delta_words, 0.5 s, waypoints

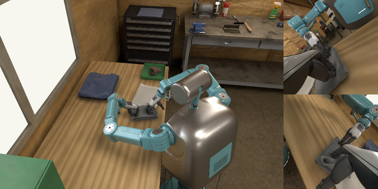R 112 1116 1154, 20 98 4, -96 20 -21, 96, tips 15 -11 123, 21 104 125, 4 105 125. L -45 1131 1124, 17 98 4, -95 18 -26, 0, tips 16 -41 124, 21 -54 125, 4 -54 125. Base. Camera 1979, 0 64 77, 100 -1 0

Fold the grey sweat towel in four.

R right 4 up 2 away 14 tipaway 0t500500501i500500500m500499500 L down 1 tipaway 0 open 2t500503500i500500500m500499500 B500500500
